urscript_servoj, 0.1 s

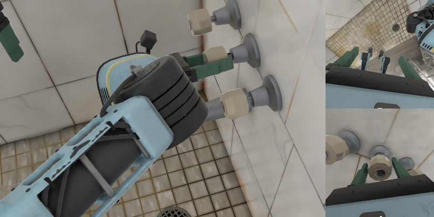R joints 125 12 -136 80 21 -105 103, 689 -269 639, 71 -71 0, -57 -57 59, 64. L joints 126 13 -64 110 95 -115 98, 432 21 826, 0 0 -100, 0 -100 0, 110. Torso joints 181. Camera 195 -495 1345, 41 33 -85, 50 -86 -9
servoj([2.1879, 0.2161, -2.3812, 1.3883, 0.3670, -1.8305, 1.8045]) # right
rq_move(106) # right
servoj([2.1927, 0.2244, -1.1135, 1.9279, 1.6511, -2.0098, 1.7030]) # left
rq_move(0) # left
set_torso([0.181])

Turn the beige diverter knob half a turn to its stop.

servoj([2.1904, 0.2188, -2.3833, 1.3976, 0.3615, -1.8318, 1.8067]) # right
rq_move(149) # right
